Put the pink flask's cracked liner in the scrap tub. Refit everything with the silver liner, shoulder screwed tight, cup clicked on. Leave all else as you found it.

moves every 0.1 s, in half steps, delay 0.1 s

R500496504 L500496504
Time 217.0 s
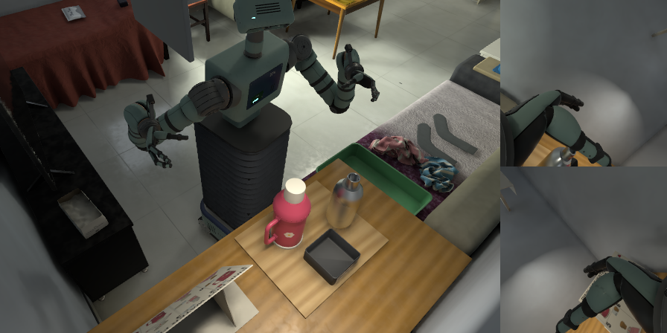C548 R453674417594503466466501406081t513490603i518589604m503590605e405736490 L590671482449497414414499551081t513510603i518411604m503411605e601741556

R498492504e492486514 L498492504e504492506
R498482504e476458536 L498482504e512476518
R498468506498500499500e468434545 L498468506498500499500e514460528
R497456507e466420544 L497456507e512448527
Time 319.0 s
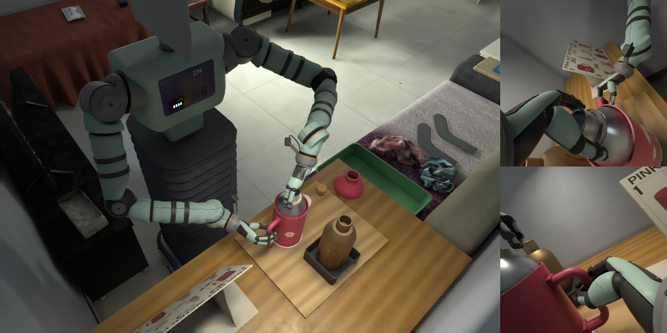C548 R523750399593526527528500404005t513530605i518548605m503548605e406720406 L537721414502600498543501590070t513502604i518420605m503420605e565678506

L497462502500486500500
L498436501500478500500
L499418503500472500500
L511430512501468502500
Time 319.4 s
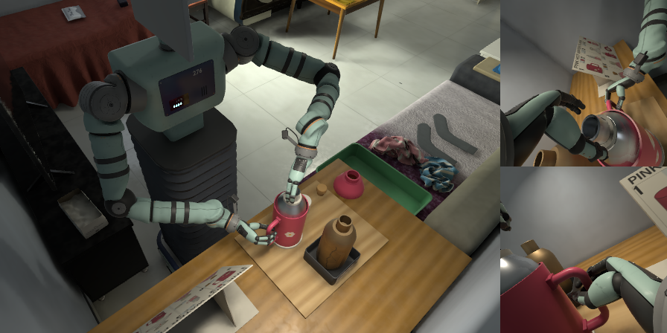C548 R523750399593526527528500404005t513530605i518548605m503548605e406720406 L537708415502600498527502596070t513502604i518419605m503420605e568671506

L524454525501466502500
L542490539500464500500
L557520551500464500500
L567538558500464500500
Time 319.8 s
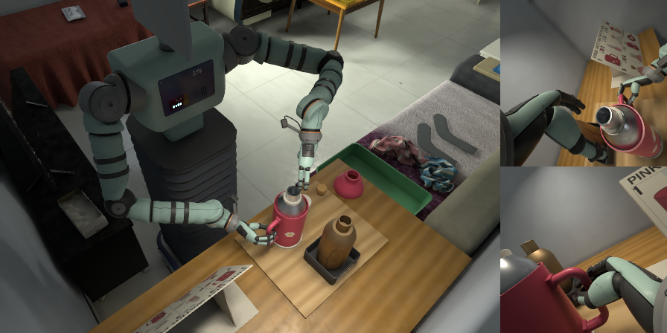C548 R523750399593526527528500404005t513530605i518548605m503548605e406720406 L546706423502600498500502600070t513502604i518419605m503420605e570666516

L570544559500466500500
L568544560500466500500
L568546560500464500500
L567546558502464499500
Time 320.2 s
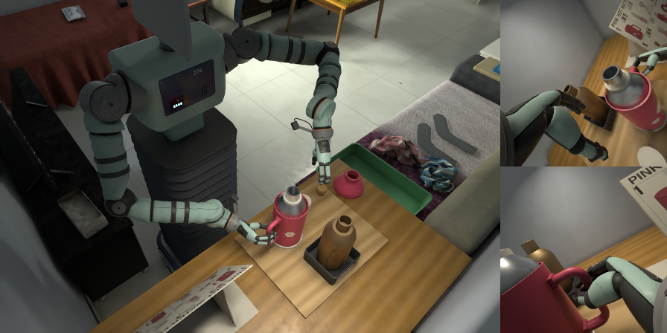C548 R523750399593526527528500404005t513530605i518548605m503548605e406720406 L562716436501600498473502596070t513502604i518419605m503420605e568667532

L567544558502464499500
L567544558500464500500
L568544560500464500500
L567544558502464499500
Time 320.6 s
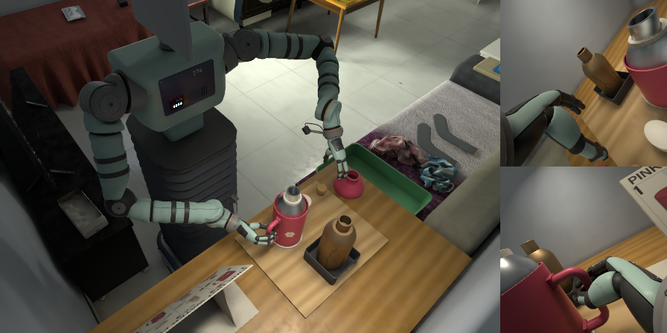C548 R523750399593526527528500404005t513530605i518548605m503548605e406720406 L578727449501600499448501585070t513502604i518419605m503420605e565667542

L567544558502464499500
L567544558500464500500
L567544558500464500500
L566546557502464499500
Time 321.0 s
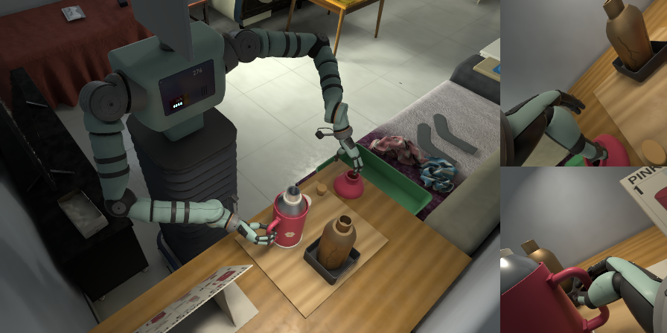C548 R523750399593526527528500404005t513530605i518548605m503548605e406720406 L594738462500600499426500567070t513502604i518419605m503420605e563669547

L561548553502464499500
L545554540499466498500
L527558525499470498500
L512548511502478499500
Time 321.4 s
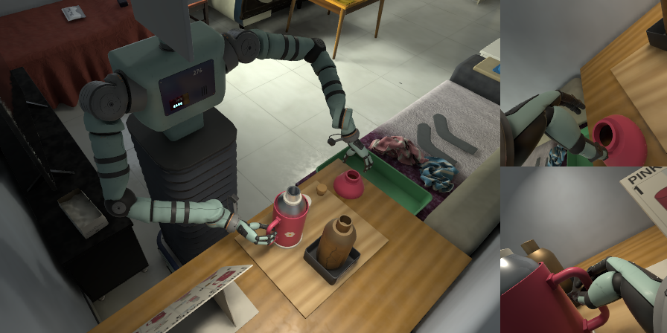C548 R523750399593526527528500404005t513530605i518548605m503548605e406720406 L605750472500600499411500546070t513502604i518419605m503420605e560677547

L502534503502486499500
L497516499
L496502498499498498500
hold
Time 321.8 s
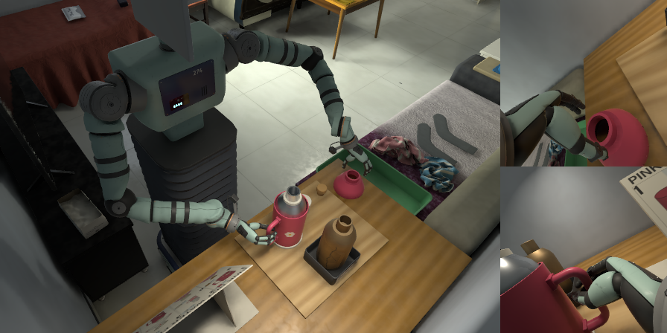C548 R523750399593526527528500404005t513530605i518548605m503548605e406720406 L605756472500600500408500540070t513502604i518419605m503420605e559681546

hold
L497512499502500499500
L497530499503500501500
L497534499
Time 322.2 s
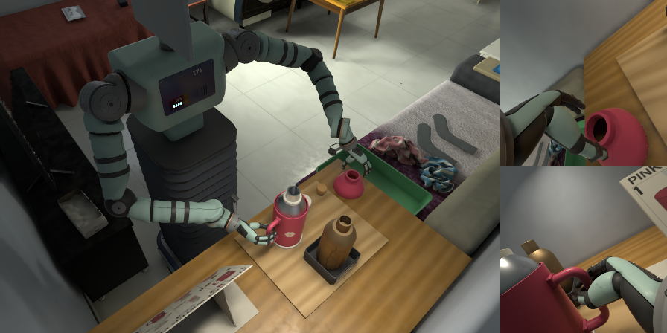C548 R523750399593526527528500404005t513530605i518548605m503548605e406720406 L605759472500600501408500540070t513502604i518419605m503420605e559684544

L497528499
L496514501
L496502501
hold
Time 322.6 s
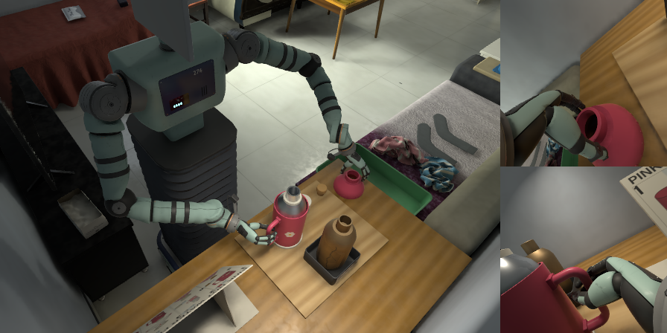C548 R523750399593526527528500404005t513530605i518548605m503548605e406720406 L605764472500600501408500540070t513502604i518419605m503420605e558686543

hold
L498496501t500496500i500503500m500502500
Lt500494500i500505500m500505500
Li500505500
Lt500495500i500505500m500505500
Lt500495500i500505500m500505500
